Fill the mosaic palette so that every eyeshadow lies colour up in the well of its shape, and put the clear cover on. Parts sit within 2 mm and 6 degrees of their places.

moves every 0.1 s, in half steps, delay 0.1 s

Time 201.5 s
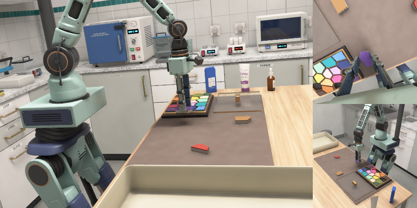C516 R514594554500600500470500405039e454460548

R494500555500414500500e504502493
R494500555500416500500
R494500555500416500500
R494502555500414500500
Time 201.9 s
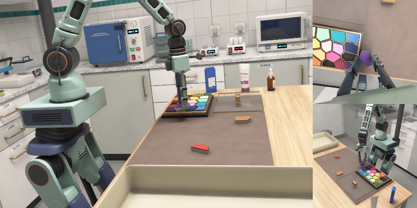C516 R513594566500600500533500406039e455461548

R494504555500414500500
R496508549500424500500
R497510543500434500500
R497510531502450501500
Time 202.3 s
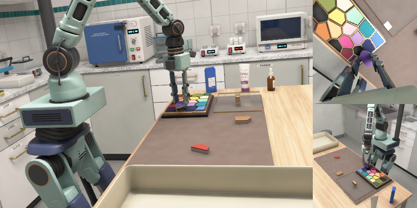C516 R512595577500600500581500441039e458463548

R498510522502464501500
R499506513500480500500
R498504508500490500500
R498502503
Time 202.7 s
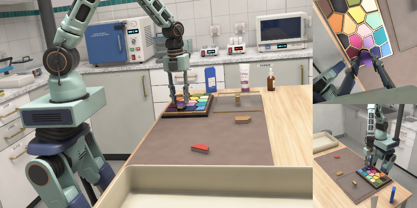C516 R512597582500600500593500462039e460464548

R500502500500498500500
hold
hold
R500508500
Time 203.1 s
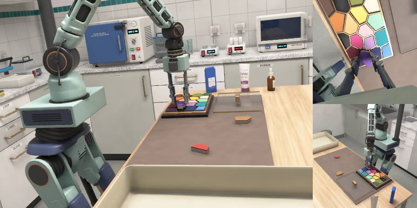C516 R512597582500600500593500464039e460464548

R499514497
R499516497
R500512500
R500508500
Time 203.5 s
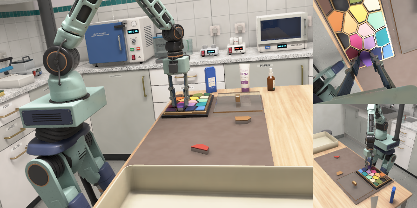C516 R512600582500600500593500463039e462465549

R500506500500500500508
R500502500
hold
R500498500
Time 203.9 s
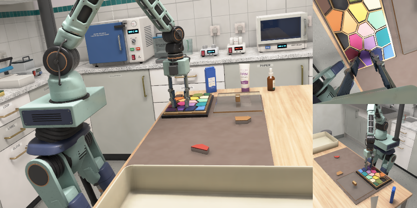C516 R512601582500600500593501463047e463466549

hold
hold
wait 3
R500490500
R501480498
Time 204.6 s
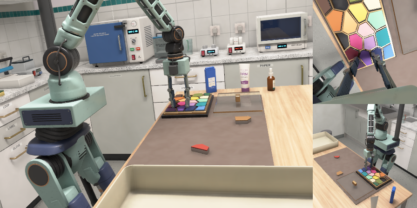C516 R511601582500600500593501463047e462465549

R502478485500504500500
R504482467500506500527
R504486439500512500500
R508492415500516500500
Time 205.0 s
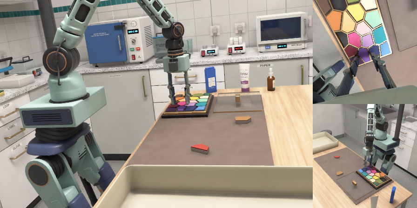C516 R512596577500600500592500461052e458463545

R510494393500520500500
R511498380500522500500
R510500373500522500500
R510500373498524499500
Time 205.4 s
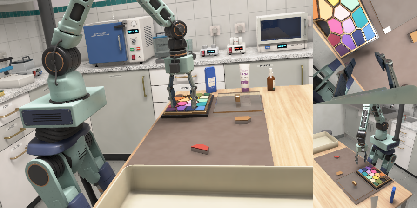C516 R514595553500600501585500447074e455462535

R511500375497524501500
R510500377497522501500
R510500373500524500500
R510500373500524500500
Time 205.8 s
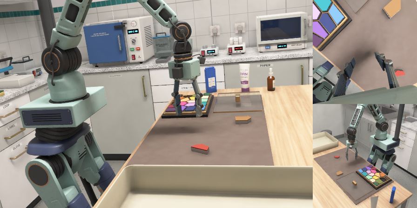C516 R516595526500600500574500433074e454464525

R511502375498522499500
R511506380497522501500
R510510389498522499500
R509514402498518499500
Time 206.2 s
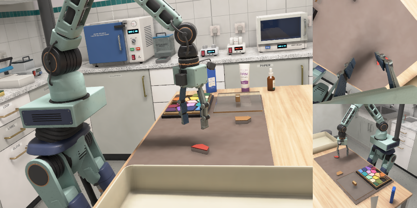C516 R519596500500600500562501421074e455469515

R506516426498514499500
R504514448498510499500
R503510469498506499500
R502506485
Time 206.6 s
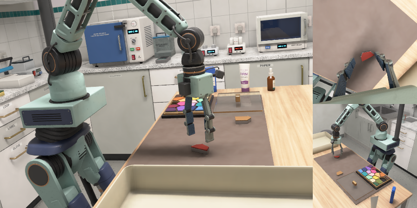C516 R520599485500600500554500416074e457473509

hold
hold
hold
R502512501
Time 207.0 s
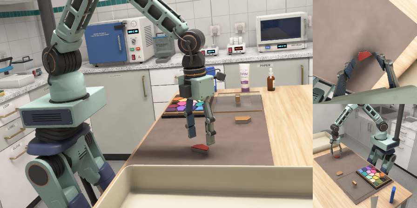C516 R520600484500600500553500415074e457473509

R502524501
R500528500
R500522500
R499516502
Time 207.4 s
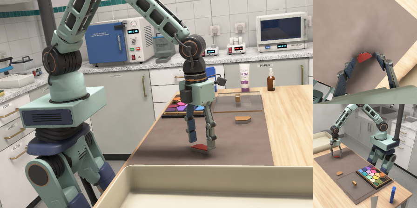C516 R520605484500600500553500415074e459475508

R500510500500500500480
R500502500
hold
hold
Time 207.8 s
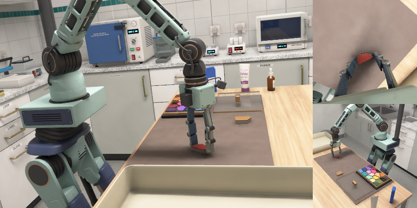C516 R520606484500600500553500415057e460476508

hold
hold
R500498500
hold
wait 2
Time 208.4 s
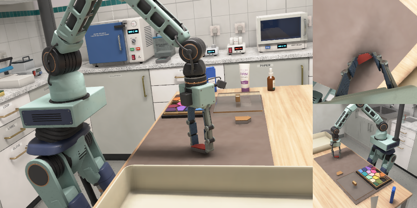C516 R520606484500600500553500415057e460476508

R500482500
R501462503
R499454513500504500500
R496458530500508500500
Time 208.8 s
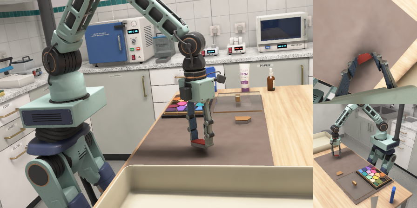C516 R520600485500600500552500415057e457473510

R492468559500514500500
R489478583500520500500
R488488603500526500500
R488494615502530501500
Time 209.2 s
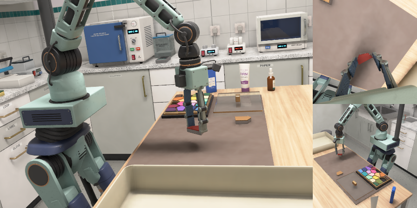C516 R518594501501600499540499408057e454466521

R486498623502532501500
R484500622502530501500
R484500617502530501500
R486500618502530501500
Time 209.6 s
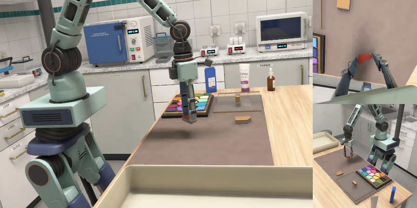C516 R515594527500600499518499402057e453461534

R486500623502532501500
R485500620502532501500
R485500620503532499500
R486500623503530499500
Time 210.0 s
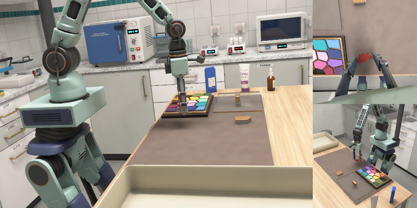C516 R512594553500600499494499400057e452459546

R484500622502530501500
R486500618502532501500
R486502618502532501500
R484504617503530499500
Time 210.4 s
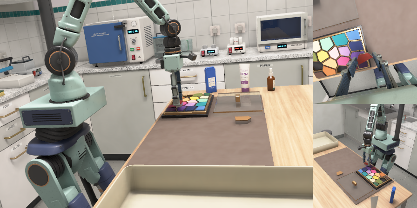C516 R508594579499600499471499404057e452460558

R485506608503528499500
R488508591502524501500
R492510570502518501500
R495512551501512498500
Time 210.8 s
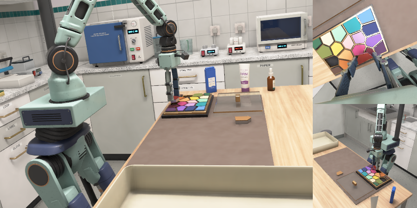C516 R506596600499600500454499411057e454462569

R497508528501508498500
R498504515
hold
hold
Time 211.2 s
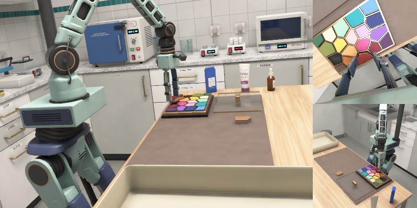C516 R505597604500600500451500413057e454463571

R500500500
hold
R500502500
R500510500500502500500
R498518499e513508498
R498518499
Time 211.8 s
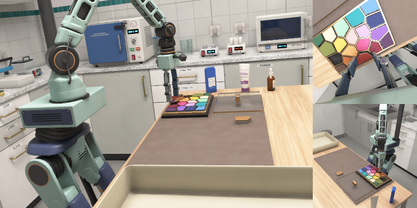C516 R505599604500600500451500413057e455464571

R500514500
R499510502
R500506500500500500508
R500502500
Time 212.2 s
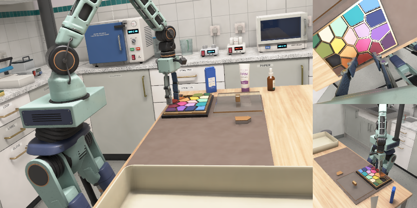C516 R505602604500600500451500413057e457465572

hold
hold
hold
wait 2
R500488500
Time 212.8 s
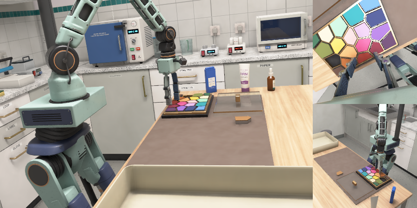C516 R505602604500600500451500413065e457465572

R501478498
R509476489500494500500
R521482478500488500510
R537486459500478500500
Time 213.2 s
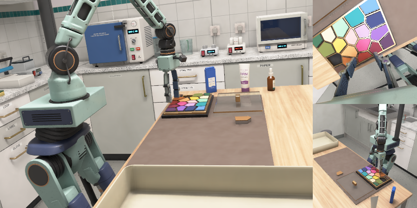C516 R506598602500600500453500412065e455464569

R551490444500466500500
R563496428500458500500
R572498418500454500500
R575500417500452500500
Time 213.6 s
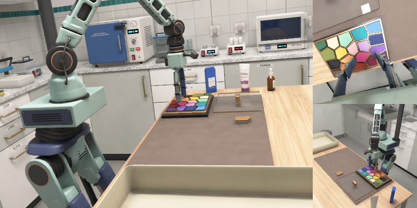C516 R518596589500600500478500403075e461466560

R576500415498450499500
R575502417498450499500
R576500415498450499500
R575500417500452500500
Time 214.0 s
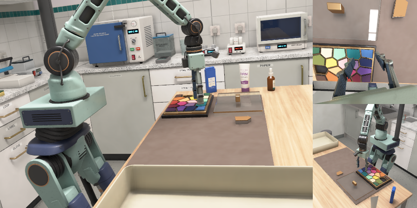C516 R534596571499600500515500401075e470472549

R574502419500452500500
R573504416498450499500
R574506419498452499500
R567510426499456497500
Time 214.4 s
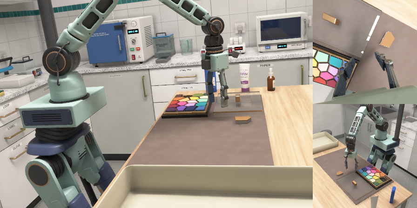C516 R550596553499600500550500413075e478482538

R559514435501462498500
R542514451500472500500
R530512467498480499500
R519508481499488497500
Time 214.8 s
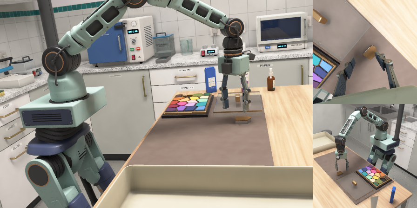C516 R562599540499600501570501428075e484491531

R511506490499494497500
hold
hold
hold
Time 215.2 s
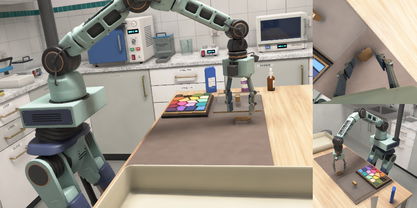C516 R564600538500600500573500432075e484492531

hold
R500512500500498500500
R500524500
R500528500
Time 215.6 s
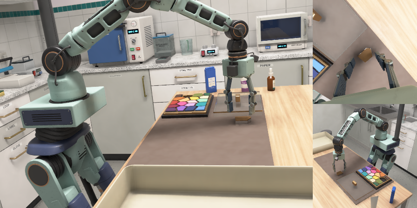C516 R564602538500600500573500432075e485494531

R500522500
R500514500
R500510500500500500481
R500504500
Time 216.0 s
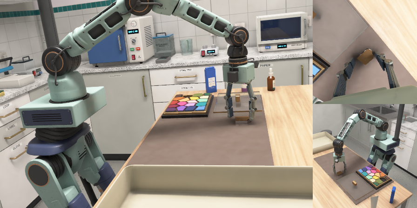C516 R564606538500600500573500432075e486495531

hold
R500498500
hold
hold
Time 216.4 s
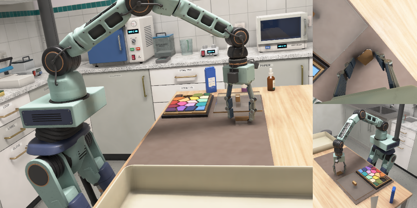C516 R564606538500600500573500432064e486495531

hold
hold
R500500500500500500497
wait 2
R500480500
R499462502
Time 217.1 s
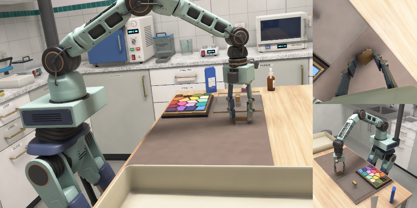C516 R564605538500600500573500432058e486495531

R494452513500508500500
R487458529500516500500
R477468556500528500500
R465478580500540500500
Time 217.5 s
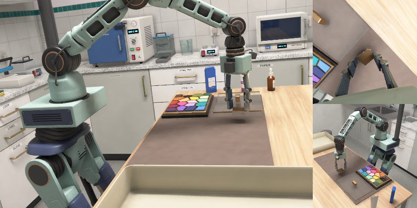C516 R561596545500600500565500424058e482488534

R456488602500552500500
R450494612502558501500
R449498617502560501500
R450500615501562503500
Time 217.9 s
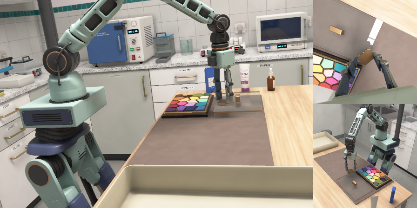C516 R551594568500600500529500404058e477479548

R450500615501562503500
R449498617500560500500
R448498616500560500500
R448500616502560501500
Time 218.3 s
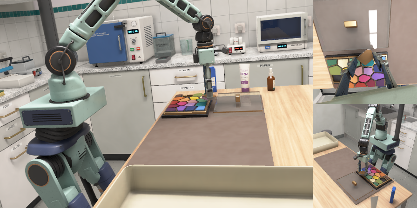C516 R539594593500600500483500401058e472476564

R450502615502560501500
R449504614502560501500e477500564
R454506605502556501500e479504557
R461510591500548500500e482508552
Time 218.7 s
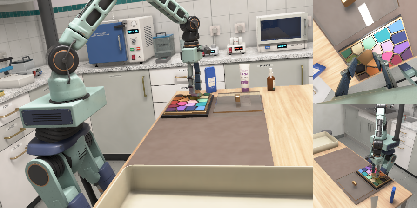C516 R529595617499600500443500418058e467476578

R470510568500536500500
R478510550503526499500
R488508528503516499500
R494504513500508500500
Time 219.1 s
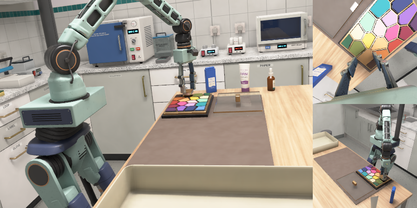C516 R524597628500600501427500431058e465478585

hold
R500500500
hold
hold
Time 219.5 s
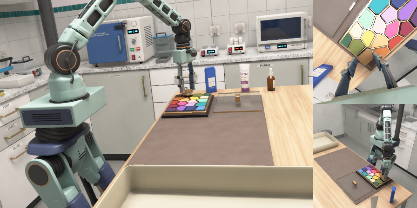C516 R524597629500600500427500432058e465478586

R499510502
R499518502
R499520502
R500514500
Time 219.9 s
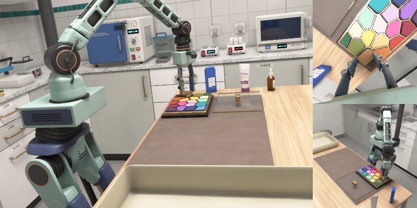C516 R524600629500600500427500432058e466479586

R500510500
R500506500500502500508
hold
R500498500
